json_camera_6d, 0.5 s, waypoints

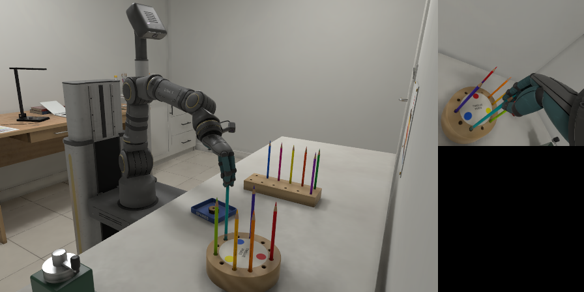R 19 82 720, 12 99 5, 31 1 -95, 1, tips 13 33 104, 20 46 105, 6 45 104. Base. Camera 1252, 3 -96 -28
{"arm": {"position": [0.019, 0.082, 0.720], "rotation": [0.944, -0.127, 0.304, 0.308, 0.011, -0.951], "gripper": 0.001, "thumb": [0.013, 0.033, 0.104], "index": [0.020, 0.046, 0.105], "middle": [0.006, 0.045, 0.104]}, "base": [0.000, 0.000, 0.000]}

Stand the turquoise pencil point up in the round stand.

{"arm": {"position": [0.018, 0.113, 0.729], "rotation": [0.944, -0.128, 0.304, 0.307, 0.011, -0.951], "gripper": 0.000, "thumb": [0.013, 0.035, 0.103], "index": [0.019, 0.044, 0.104], "middle": [0.005, 0.045, 0.104]}, "base": [0.000, 0.000, 0.000]}
